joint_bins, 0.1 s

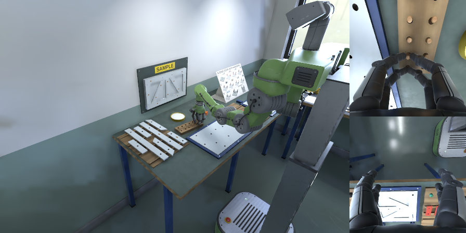R joints 80 -20 94 39 120 148 -50, 150 -602 129, 0 0 -100, 0 100 0, 126, tips 18 -74 147, 18 74 147, -18 74 147, -18 -74 147. L joints -21 24 36 42 134 128 -31, 583 5 39, 0 1 -100, 99 -11 0, 5, tips 18 10 147, 18 -11 147, -18 -6 146, -18 7 146. Torso joints 683. Base. Camera -185 959 809, 63 -59 -51, -68 -73 0

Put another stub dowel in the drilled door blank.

128 128 128 128 128 128 128 255 128 128 128 128 128 128 128 128 128 128 128 128 124 120 138 132 121 138 125 0 128 129 129 128 127 128 128 128 128 128 128 128 128 128 128 128
